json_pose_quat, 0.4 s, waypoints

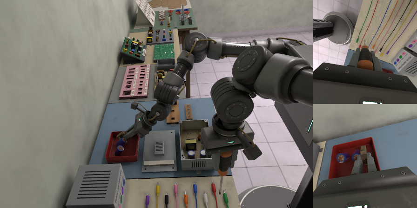R 762 -118 50, 79 2 -62, 2 -100 0, 14. L 420 224 272, 0 0 -100, 98 18 0, 29. Camera 528 615 782, 9 -79 -61, -99 -4 -10
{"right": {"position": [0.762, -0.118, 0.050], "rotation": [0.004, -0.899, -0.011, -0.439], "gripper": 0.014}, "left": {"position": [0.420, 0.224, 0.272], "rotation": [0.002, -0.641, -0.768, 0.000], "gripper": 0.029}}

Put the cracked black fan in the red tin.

{"right": {"gripper": 0.029}, "left": {"gripper": 0.000}}
